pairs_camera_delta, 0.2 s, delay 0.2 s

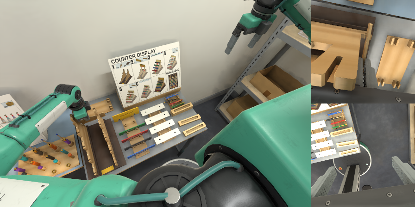R 335 -223 557, -5 55 83, 92 -30 25, 110. L -358 74 733, -5 55 84, -44 -76 47, 3. Base. Camera 1580, 5 -55 -83

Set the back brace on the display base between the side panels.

R: position x=+0 y=+0 z=+0 | L: position x=+0 y=+3 z=+5 grip=-3 | base forward=+0 left=+0 turn_left=+0.0
